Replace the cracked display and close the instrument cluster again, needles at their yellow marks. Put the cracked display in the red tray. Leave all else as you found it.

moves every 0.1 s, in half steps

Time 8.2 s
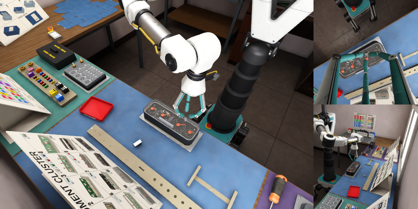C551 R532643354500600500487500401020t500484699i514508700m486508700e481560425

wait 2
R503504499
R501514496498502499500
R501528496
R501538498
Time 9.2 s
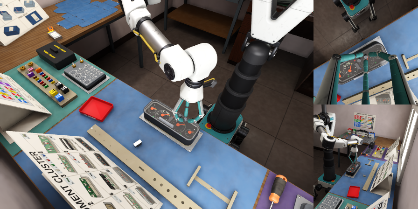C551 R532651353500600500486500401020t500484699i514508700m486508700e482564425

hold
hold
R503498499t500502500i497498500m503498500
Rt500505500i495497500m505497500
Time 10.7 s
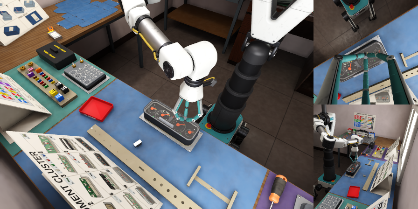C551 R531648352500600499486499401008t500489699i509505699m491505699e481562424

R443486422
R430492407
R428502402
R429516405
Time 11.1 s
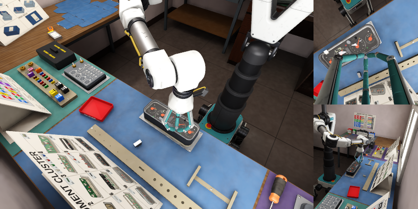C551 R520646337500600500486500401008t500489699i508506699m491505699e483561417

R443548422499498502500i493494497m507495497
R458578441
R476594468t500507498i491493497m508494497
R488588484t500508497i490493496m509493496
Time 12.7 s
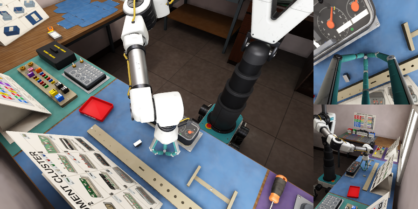C551 R510668325500600500486500401011t500487699i510506700m490506699e490571408

Rt500498500i502501500m498501500
Rt500498500i503501500m497502500
Rt500499500
R502494501
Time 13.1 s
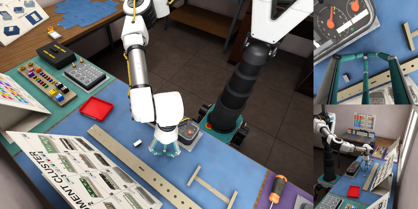C551 R510668325500600500486500401017t500485699i513507700m487508700e490571408

R502480501
R504462501500502500500i501501500m499500500
R506436502500506500500
R506412506500514500500t500499500
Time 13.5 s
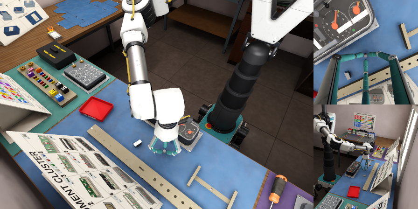C551 R510663325500600500485500401019t500485699i514508700m486508700e489568409

R512392516500522500500
R517386533500530500500
R529394555500534500500
R541412578500538500500
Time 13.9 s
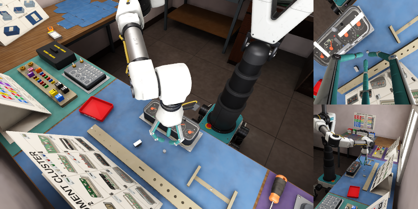C551 R513645330500600499470499404019t500484699i514508700m486508700e484561414

R552442598500540500500
R558470610502540501500e476486572
R560502611503538499500
R556526603503534499500
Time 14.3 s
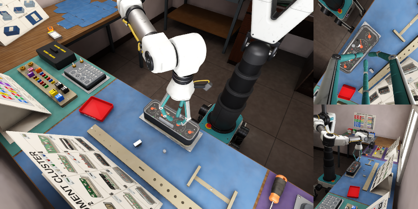C551 R521638347499600499449499414020t500484699i514508700m486508700e480558425

R542550576503526499500
R526562546501518498500
R513560519
R506546506
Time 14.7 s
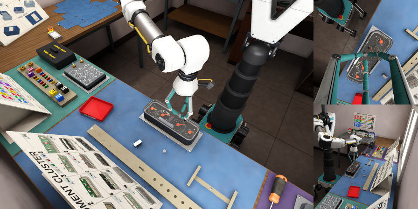C551 R527648357500600499439500421020t500484699i514508700m486508700e480562431

R504526501
hold
hold
hold
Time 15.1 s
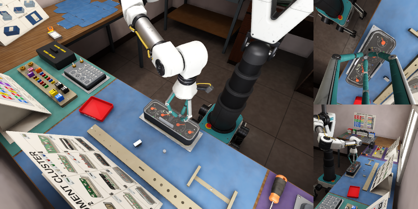C551 R527651357500600500439500421020t500484699i514508700m486508700e480564431

hold
Rt500504500i495497500m505498500
hold
Rt500504500i495497500m505497500
Rt500504501i495497500m505497500
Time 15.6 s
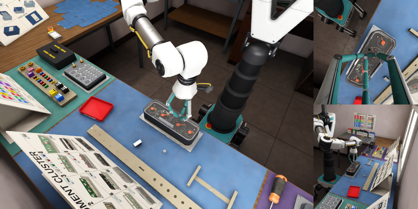C551 R527651357500600500439500421011t500488699i510505700m490506700e480564431

Rt500499500i499499499m501499499
Rt500503498i494497497m506496497
Rt500508497i489494495m512493495
Rt500508497m511494496
R502488501
R501474498
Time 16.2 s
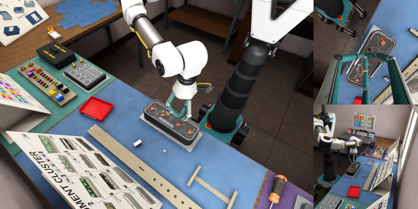C551 R527651357500600500439500421008t500489698i508505699m491506699e480564431

R488460486t500505498i491495496m509495496
R465458464t500504499i493496497m508495497
R442466438m507495497
R422478420502500501500
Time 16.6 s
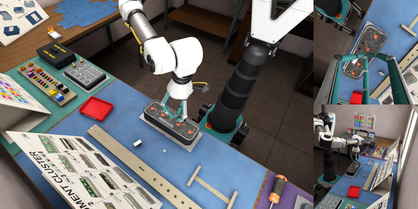C551 R520645350501600500439500421008t500488699i508504699m491505699e480561430

R414494411i493497498
R411512410
R421542417
R433572431
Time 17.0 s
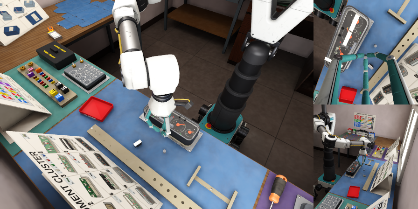C551 R505648335501600501439501421009t500488699i509504699m491505699e482561421

R453592450t500506498i491496497m509495497
R471598472t500507498i490495496m510494496
R487586488
R495564494
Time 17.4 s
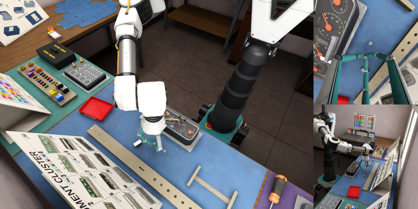C551 R500664330501600501439501421008t500488699i508504699m491505699e486568415

R499538497t500504498i493497497m507496497
hold
R504504501t500504499
Ri493497498
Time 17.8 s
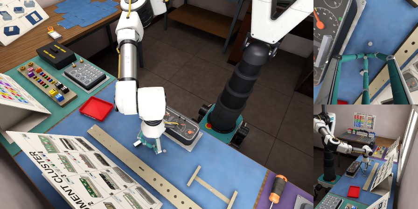C551 R499668330500600500439500421009t500488699i508504699m491505699e487570415

R504498501
hold
Rt500504499i495498498m505497498
Rt500501499i498499499m502499499
Rt500499500i501500500m499500500
Rt500498500i501501500m499501500
Rt500498500i502501500m499501500
Rt500497500i502501500m498501500
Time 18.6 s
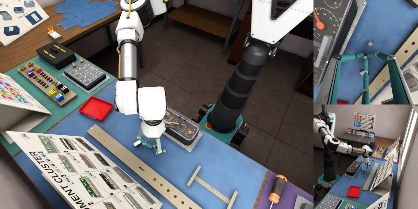C551 R500668330500600500439500421013t500486699i511506700m489507699e487570415

Rt500499500i503502500m497501500
Ri503502500
R502494501
R502474501
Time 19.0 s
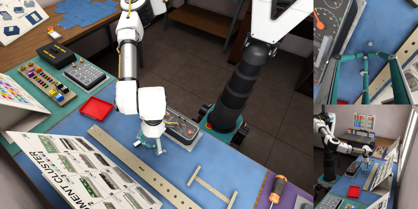C551 R500668330500600500439500421018t500485699i514507700m486508699e487570415

R502450501
R503422499t500499501m500501500
R504412501
R502430501
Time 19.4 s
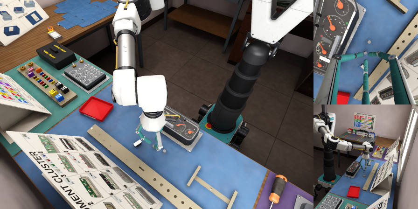C551 R500656330500600500439500421019t500484700i514508700m486508699e485566416

Ri500501500
R502486501
hold
hold
hold
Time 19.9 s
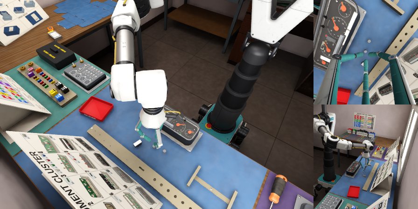C551 R499653330500600500439500421019t500484700i514508700m486508699e484564416

R504482501t500495500i505502500m495502500
R504468501t500489500i510505500m490505500
R504446501t500485500i513507500m487507500
R504430501t500484500i514508500m485508500
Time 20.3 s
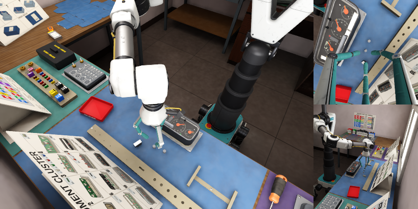C551 R500647330500600500439500421046t500470700i525514700m475515700e484562417

R502414501t500484500i515509500m485509500
R505404504t500484500i515509500m485509500
R506398506t500483500i515509500m485509500
R512402514t500483500i515509500m485509500
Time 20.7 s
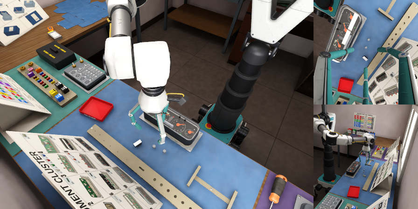C551 R500632331500600500439500421091t500447700i545526700m455526700e482555418

R524420530t500483500i515509500m485509500
R535442550t500484500i515508500m485508500
R546468569t500484500i515508500m486508500e484484552
R554486577t500487500i512507500m488507500
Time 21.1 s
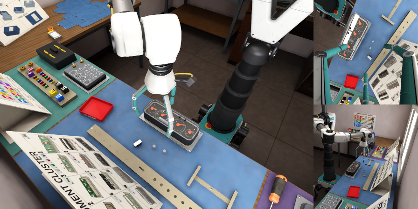C551 R506623339500600500439500421136t500425700i565537700m436537700e480551423

R557502580
R552516575i503502499
R539542556
R527568535
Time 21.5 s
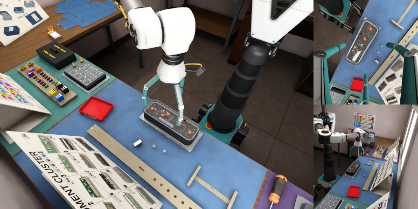C551 R513627351500600500439500421147t500420700i569540699m431540700e478551431

R517590520
R509598511
R506600506
R505598504
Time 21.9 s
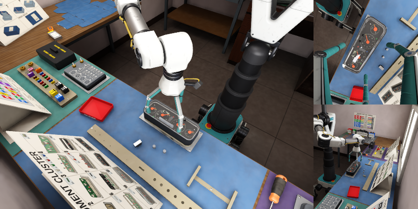C551 R515641353500600500439501421147t500420700i570540699m431540700e479559433

R504594501
R502586501
R502570501
R502556501
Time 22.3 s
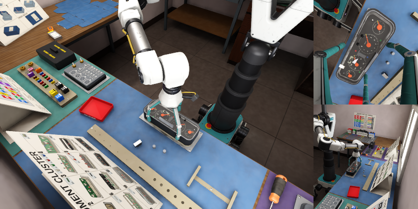C551 R515658353500600501439501421147t500420700i570540699m431540700e481565432

R504540501
R504528501
R502516501
R503506499
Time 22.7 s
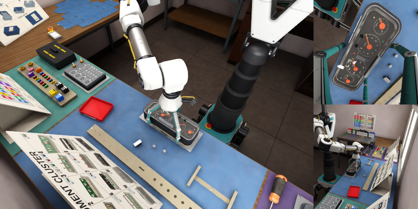C551 R515663353500600500439500421147t500420700i570540699m431540700e481568432

hold
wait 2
Rt500501499i497498500m501499499
Rt500507499i492495500m506497499
Rt500511500i489494501m510494500
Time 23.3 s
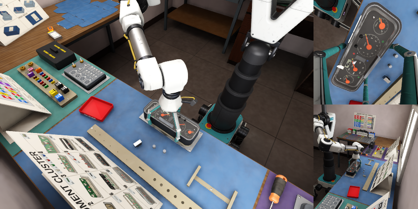C551 R515663353500600500439500421136t500425699i564537699m435538699e482568432

Rt500513500i489494500m511494500
Rt500513500i489494500m511494500
Rt500500501i490494500m501499500
Rt500499500i490493500m498500500
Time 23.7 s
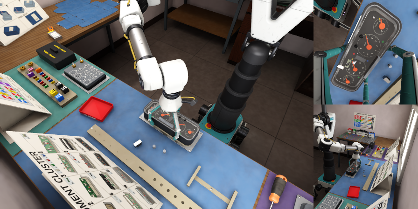C551 R515663353500600500439500421120t500431700i555534699m442534699e482568432

Ri490492500
Rt500499500i490492500
Ri490492500
Ri490492500
Ri490492500
Ri490492500
R503498505i490491500
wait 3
Ri500497500m502499500
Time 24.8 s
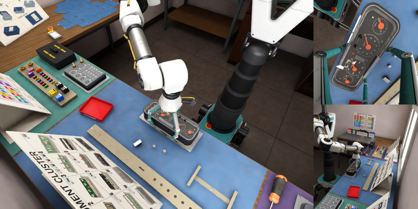C551 R515663352500600500438500421118t500430700i549532699m441534699e482568432

Rt500519500i478484498m524486500
Rt500538498i456471491m547473494
Rt500551493i440461480m558465486
Rt500552493i452460482m543464488
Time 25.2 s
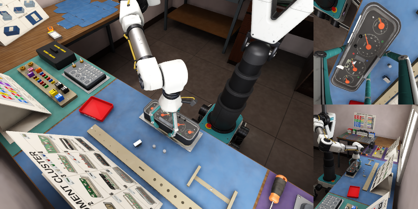C551 R515663352500600500439500421091t500433699i530531698m467531699e482568432

Rt500561488i461455481m533459486
Rt500557491i470453484m527458487
Ri472453484m526457487
Ri473453485m524457488
Ri475452485m522457488
R505494506i477452486m521457489
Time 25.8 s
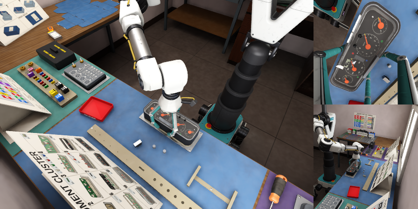C551 R514663352500600500439500421086t500431699i525529697m469529699e482568432

R505492504i478451486m520457489
R503488503i480450486m518456489
R504484501i481450486m517455489
R504480501
R504480499
R504478499
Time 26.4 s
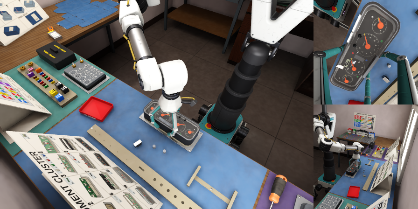C551 R514663352500600500439500421087t500431699i525529698m469528699e482568432

R504476501i459462480m542466483
R504474501
hold
R504474499
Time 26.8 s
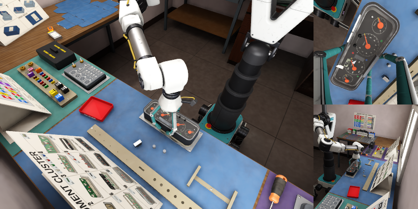C551 R514662352500600500439499421080t500431699i518529697m479529698e481568432

R504472499
R504470499
R502478501i469463483m529467486
R500488500i472463484m527467487
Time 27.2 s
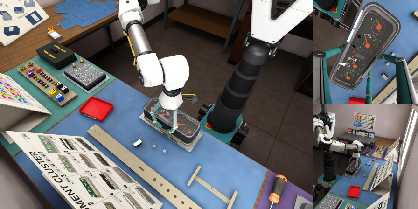C551 R515659352500600500439500421077t500430699i515528696m481527697e481566432

R501488498
R504486501
R504486501
R502486501i473462484
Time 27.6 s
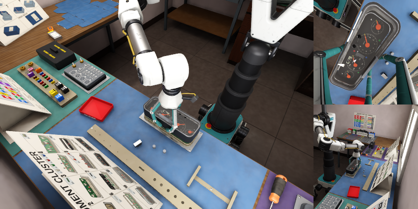C551 R514657352500600500439500421077t500430699i515528696m481527697e481566432

R502484501
R503482499
R504480499
R504484501i473461484
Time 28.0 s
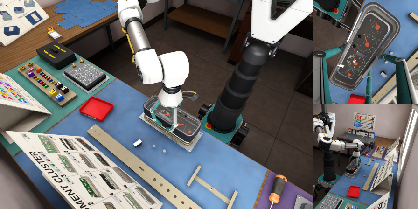C551 R514655352500600500439500421077t500430699i515528696m481527697e481565432

hold
R502494501
Ri473460484m526466487
hold
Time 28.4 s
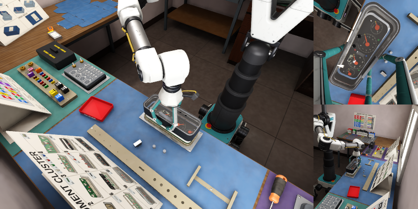C551 R514654352500600500439500421077t500430699i515528696m481527697e480564432

hold
R504478501
R504458499t500561491i475460484e493474502
R511430493e492466498
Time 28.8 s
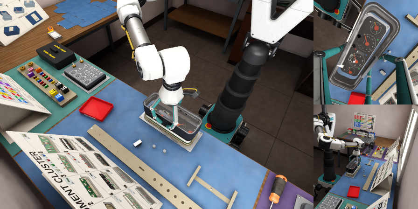C551 R515650352500600500439500421077t500429699i515527696m481526697e480563432

R524418484
R554432462
R584460438
R606484422i475459484m525467487
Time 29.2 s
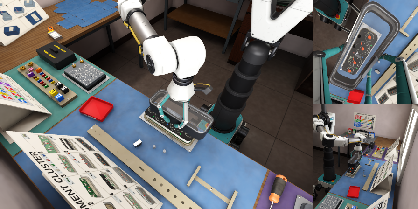C551 R524641345500600500439500421077t500429699i515527696m481526697e481559424

R614494416
R614496416
R616496416
R614498416
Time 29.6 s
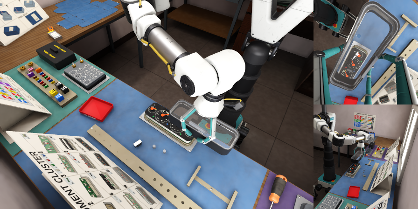C551 R542641330500600501439501421076t500428698i515526696m481526697e489562404

R614502416
R611516419i476458484m524467487
R605536424
R589566435
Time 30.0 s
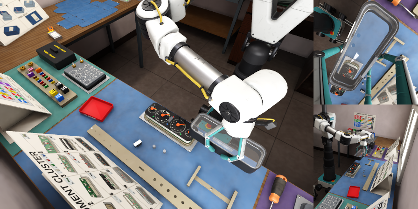C551 R558643318500600501439501421076t500427698i516525696m482525696e502564386

R570590448
R546602466
R529598482
R513578491m522468488
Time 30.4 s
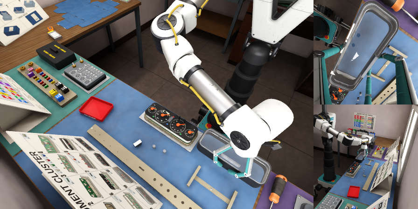C551 R568661310500600501439501421076t500427698i516525696m482525696e513573378

R507554498
R504528501
hold
hold
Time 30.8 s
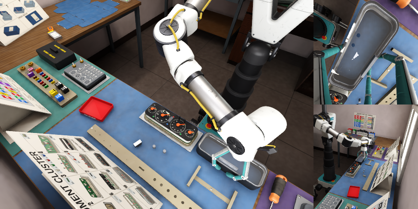C551 R568667310500600500439500421076t500427698i516525696m482524696e514576379

R502498501
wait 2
Rt500533500i485481494m513486496
Rt500501500i500500501m501500500
Rt500498500i501500500m499500500
R502500501t500498500i502499500m499500500
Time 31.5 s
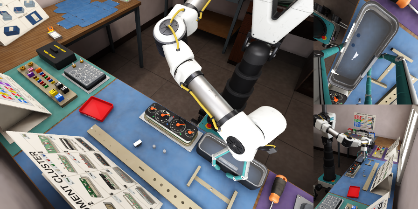C551 R568667310500600500439500421081t500424698i517527697m480526697e514576379

Rt500499501i502500500m498500500
Rt500499500i502500500m498500500
Rt500495500i516503501m485502501
Rt500489501i528505502m474505502
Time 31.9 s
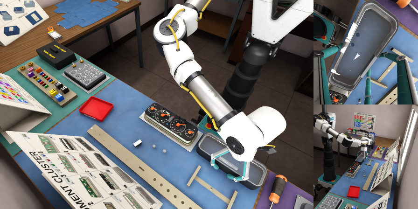C551 R568667310500600500439500421094t500419698i528528697m470527698e514576379

Rt500487501i535508502m466510502
Rt500487501i532510501m469511501
Ri523509500m478509500
hold
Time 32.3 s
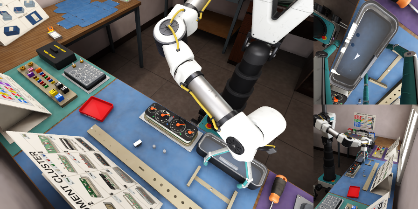C551 R568667310500600500439500421155t500404699i567540699m433540700e514576379

R502488501t500501500i505502500
R502468501t500502500m498500500
R502446501t500503500
R502428501t500504500
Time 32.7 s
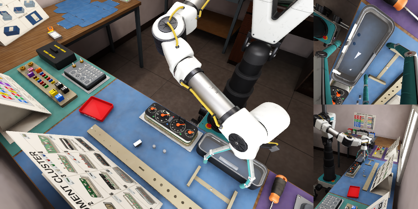C551 R568662310500600500439500421157t500407699i569541699m430540699e513574379

R503432499t500504500
R503454499t500504500
Rt500504500
Rt500504500
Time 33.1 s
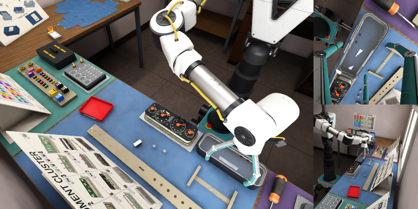C551 R568655310500600500439500421153t500413699i569541699m430540699e512570378

R502498501499500502500t500504500
Rt500504500
Rt500504500
R502494501i497498500m503499500
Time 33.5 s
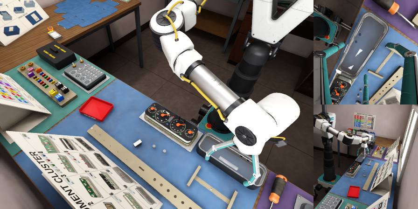C551 R568655310500600500439500421149t500418700i569541699m430540699e512570378

R502480501t500506500i492495500m507496500
R502460501t500511500i489493500m511494500
R502432501500498500500t500512500i489493500m511494500
R501410503500496500500t500512500i489493500m511494500
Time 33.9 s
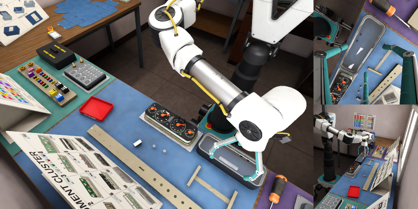C551 R568647310500600500439500421120t500431700i556532699m443533699e511567378

R501394504500494500500t500512500i489493500m511494500
R496386507500492500500t500512500i489494500m511494500
R486392519502490501500t500512500i489494500m510494500
R472406531502490501500t500512500i489494500m510494500
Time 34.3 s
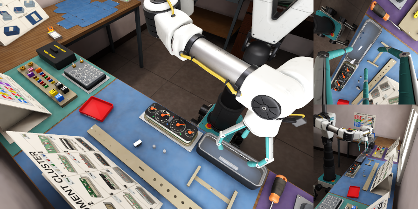C551 R566629312500600500443500418088t500447700i542524699m457525699e508558378

R449438551502490501500t500512500i489494500m510494500e447478549
R431466567500490500500t500512500i490494500m510494500
R418488577500488500500t500512500i490494500m510494500
R414496582500488500500t500512500i490494500m510494500
